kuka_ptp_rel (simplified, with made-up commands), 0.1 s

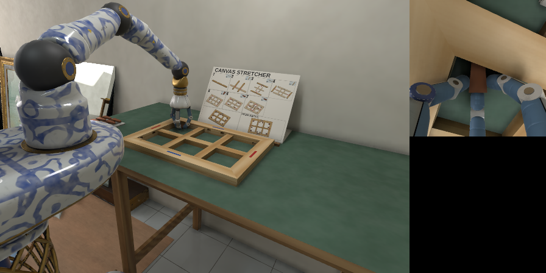R joints -27 65 -34 74 39 53 82, 620 70 18, -1 0 -100, -13 -99 0, 18, tips 0 -20 147, 18 10 148, -9 5 148. Torso joints 590. Base. Camera -218 -581 404, 79 49 -38, 54 -84 3

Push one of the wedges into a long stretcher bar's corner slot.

GRIP(18.4)
